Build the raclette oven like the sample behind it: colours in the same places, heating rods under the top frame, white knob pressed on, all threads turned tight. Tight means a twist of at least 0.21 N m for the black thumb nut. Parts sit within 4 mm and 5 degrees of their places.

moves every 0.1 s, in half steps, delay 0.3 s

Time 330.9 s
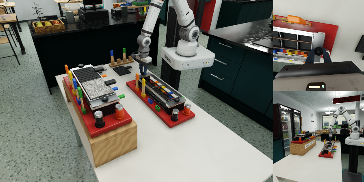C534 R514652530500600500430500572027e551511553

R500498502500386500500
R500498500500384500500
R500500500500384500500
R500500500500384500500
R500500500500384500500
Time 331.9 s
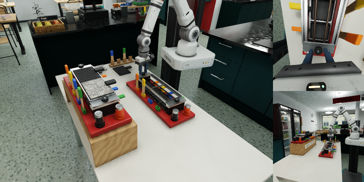C534 R514652530500600500440500420038e551511553

R500500500500384500500
R500500500500386500500
R500500500500386500500
R500500500500384500500
R500500500500384500500
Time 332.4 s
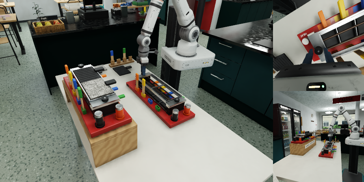C534 R514652530500600500537500407038e551511553

R500500500500384500500
R500500500498384500500
R500500500498384500500
R500500500500384502500
R500498500500384502500
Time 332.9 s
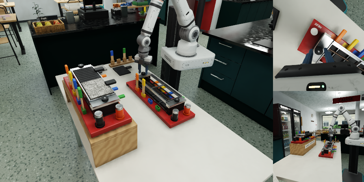C534 R514652530500600500599500484038e551511553

R500498500500386500500
R500500502500400500462
R500500500500472500500
R500500500500550500500
R500500500500596500500
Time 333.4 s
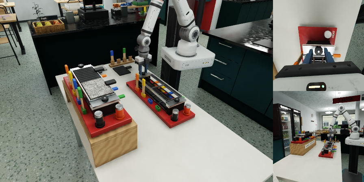C534 R514652530500600500568500573038e551511553

R498500500500606500500
R498500500500606500500
R498500500500606500500
R498500500500606500500
R498500500500606500500
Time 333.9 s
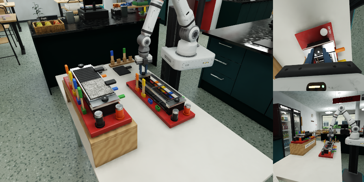C534 R515652530500600500599500513027e551511553

R498500500500604500500
R498500500500604500500
R498500500500606500500
R498500500500606500500
R498500500500606500500
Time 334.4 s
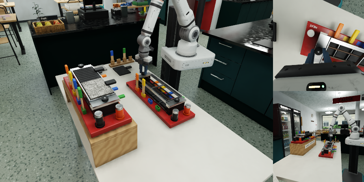C534 R515652530500600500570500428027e551511553

R498500500500602500500
R498498500500584500500
R498498500500564500500
R498498500500552500500
R498498500500550500500
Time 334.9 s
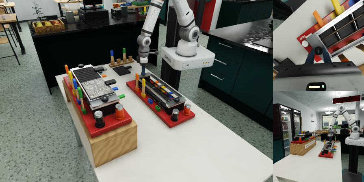C534 R515652530500600500489500401027e551511553

R498498500500550500500
R498498500500550500500
R498498500500548500500
R498498500500548500500
R498498500500550500500
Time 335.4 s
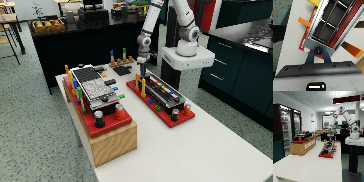C534 R515652530500600500446500416027e551511553

R498498500500550500500
R498498500500550500500
R498498500500550500500
R498498500500550500500
R498498500500550498500
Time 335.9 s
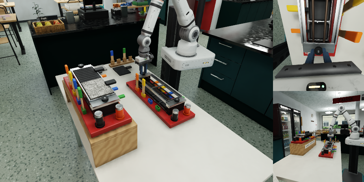C534 R515652530500600500416500446027e551511553

R498498500500550498500
R498498500500550500500
R498498500500550500500
R498498500500548500500
R498498500500538500500
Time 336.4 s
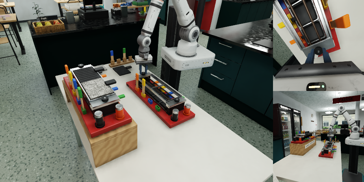C534 R515652530500600500401500487027e551511553

R500500500500494500500
hold
hold
hold
hold
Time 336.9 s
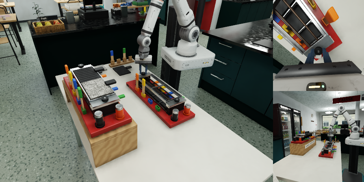C534 R515652530500600500400500503027e551511553

R500500500500510500500
R500500500500522500500
R500500500500532500500
R500500500500532500500
R500500500500524500500
hold
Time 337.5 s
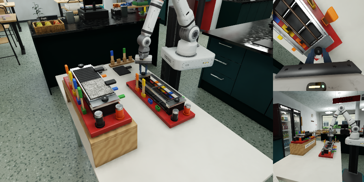C534 R515652530500600500401500513027e551511553

hold
hold
R500500500500504500513
hold
hold
R500500500500502500500
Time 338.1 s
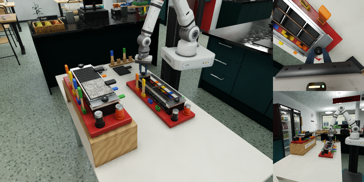C534 R515652530500600500402500522027e551511553

hold
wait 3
R500486500
R498468502500500500509
R486438509500498500500
R471420519500494500500
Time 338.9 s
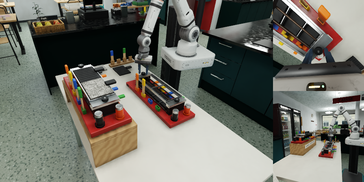C534 R515652530500600500403500523040e551510553

R442448537500484500500
R414494552500478500500
R399526561500474500500
R397532563500474500500
R401530563502474500500
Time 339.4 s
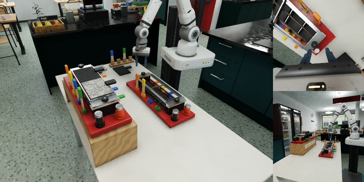C534 R507639535500600500401500516049e554507561

R401530563502474502500
R399530561500474502500
R401530563500474502500
R401528563500474500500
R399530561502474500500
